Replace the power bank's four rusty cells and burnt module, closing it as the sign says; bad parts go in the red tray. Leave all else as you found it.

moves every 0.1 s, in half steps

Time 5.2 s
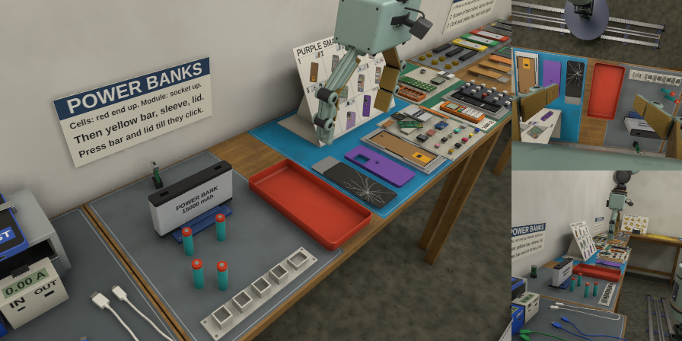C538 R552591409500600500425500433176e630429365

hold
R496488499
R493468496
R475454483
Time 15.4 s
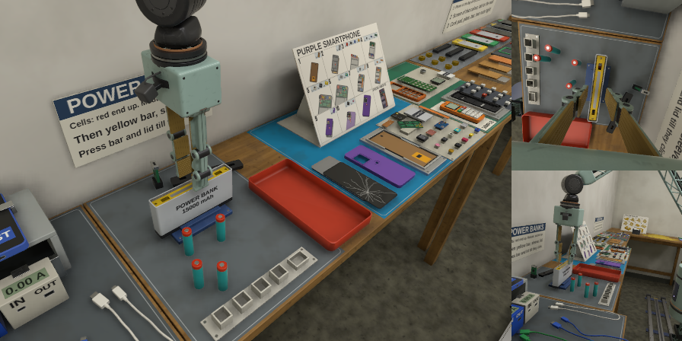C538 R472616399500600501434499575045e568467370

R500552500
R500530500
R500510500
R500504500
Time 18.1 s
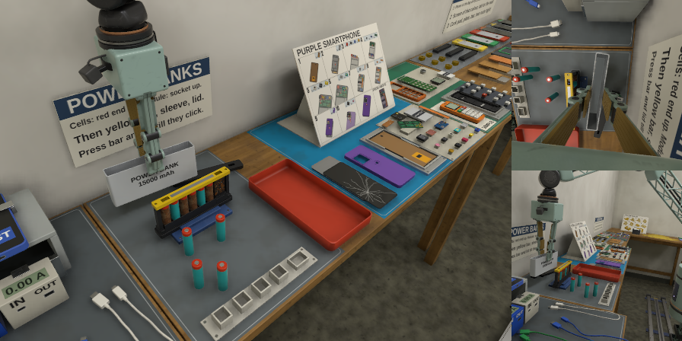C538 R449614407502600499444502583028e554485375

R488578505
R498570501
R502554500
R502530500
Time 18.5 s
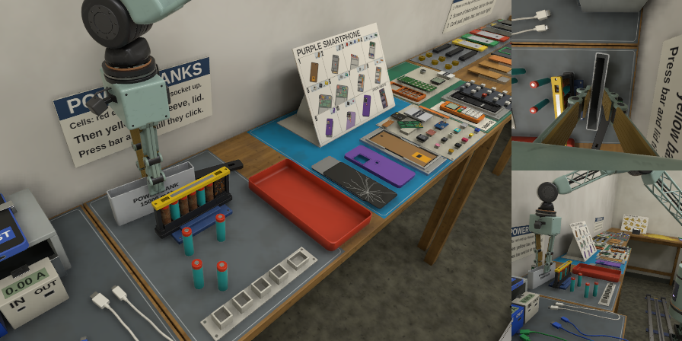C538 R448627407501600500444501583028e550491377

R500510500
R500504500
hold
hold
R500502500500500500517
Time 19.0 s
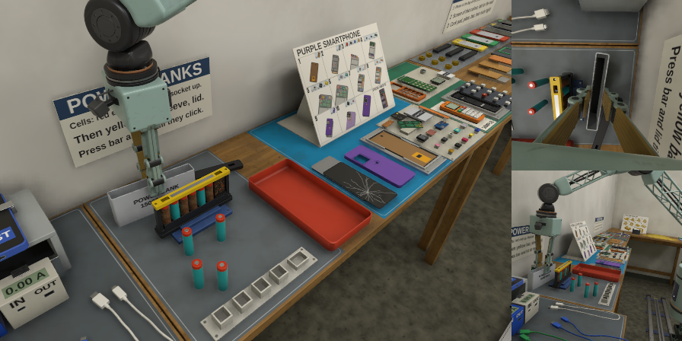C538 R448627407500600500444500583028e550491377

hold
hold
hold
hold
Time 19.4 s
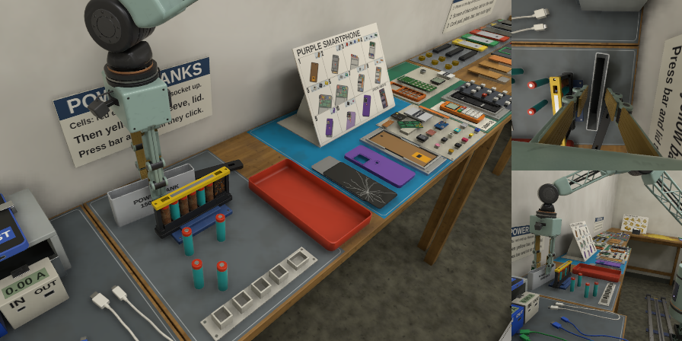C538 R448628407500600500444500583045e550491377

hold
R500486500
R500464500
R500436500
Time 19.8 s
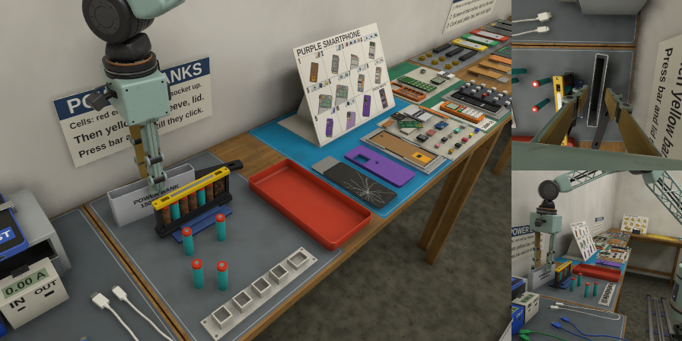C538 R448622407500600500444500583045e551490376

R500414500
R504410499
R509422496
R530454489500496500490
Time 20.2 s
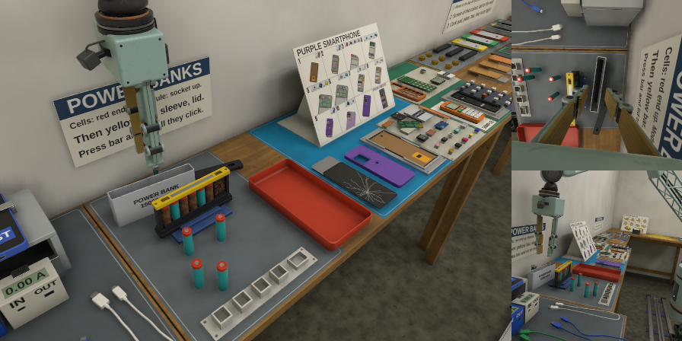C538 R450605407499600500443499582045e556482375

R559484478500490498500
R582510470500486498500
R589530467499484498500
R575546474499488498500
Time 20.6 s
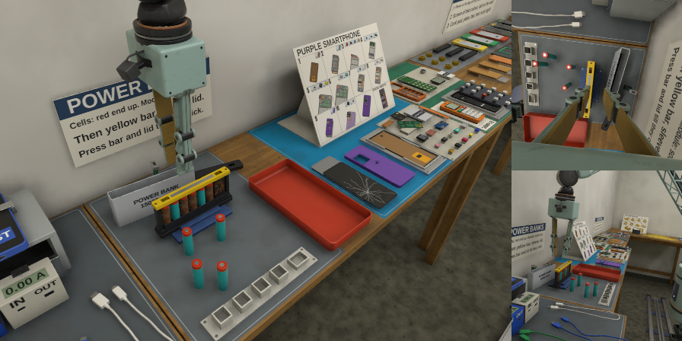C538 R467608400499600500435499576035e567469371

R546556483
R518556492
R505540497
R500520500
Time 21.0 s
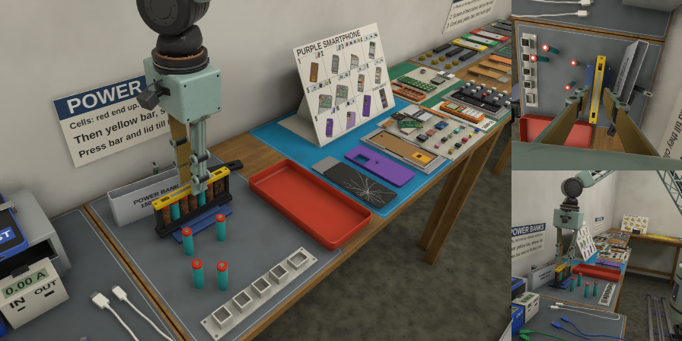C538 R472618399500600500434500575035e567469371

R500508500
hold
R500500500500500500465
hold
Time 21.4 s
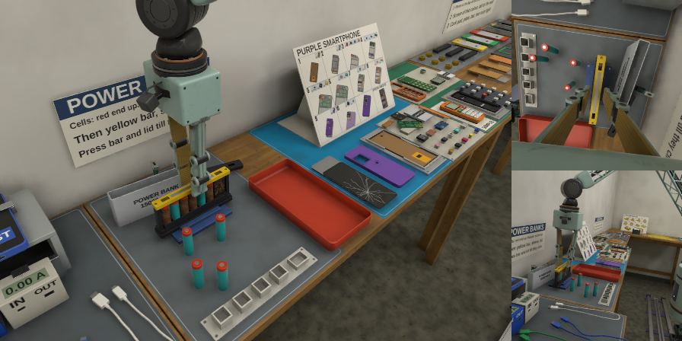C538 R472619399500600500434500575029e566470371

hold
hold
hold
hold
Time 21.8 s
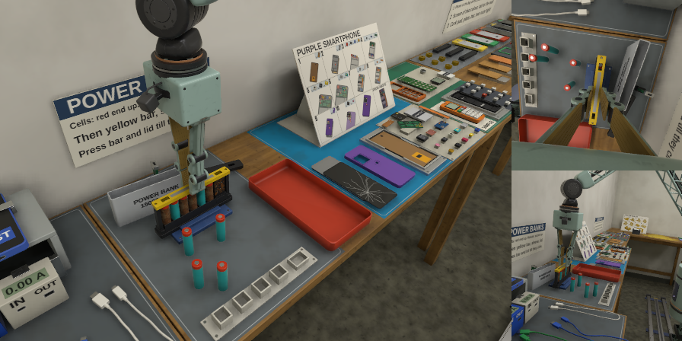C538 R472619399500600500434500575018e566470371

hold
hold
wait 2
R500486500
R500472500
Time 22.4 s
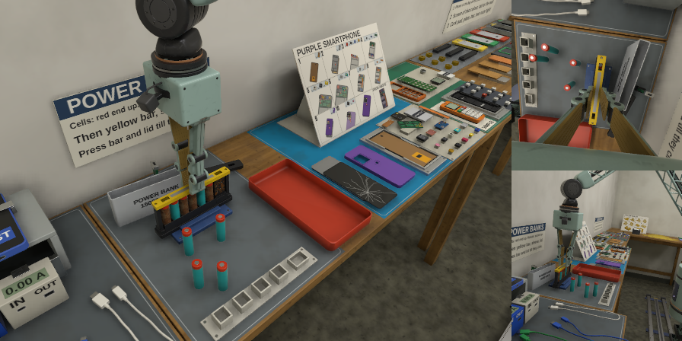C538 R472619399500600500434500575018e566469371

R500458500
R502456499
R510476494
R526480486
